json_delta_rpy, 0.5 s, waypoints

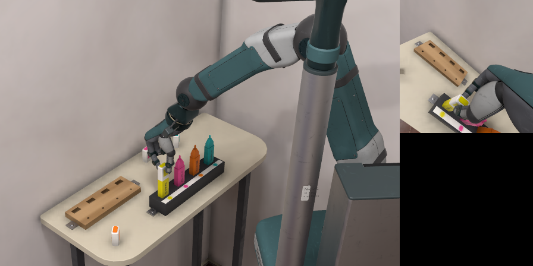R 366 391 122, -18 -12 -98, 69 69 -21, 8, tips 16 29 124, 16 60 125, 7 45 63. Base. Camera -905 455 1083, 82 -10 -56, -10 -99 3

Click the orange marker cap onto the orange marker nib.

{"arm": {"position": {"x": -0.1, "y": -0.1, "z": -0.4}, "rotation": {"roll": -0.1, "pitch": 0.0, "yaw": -0.1}, "grip": 0.18, "thumb": {"thumb_x": -0.9, "thumb_y": -5.1, "thumb_z": -0.1}, "index": {"index_x": -1.0, "index_y": 9.0, "index_z": 0.0}, "middle": {"middle_x": 0.0, "middle_y": -1.4, "middle_z": 9.1}}, "base": {"forward": 0.1, "left": 0.0, "turn_left": 0.0}}
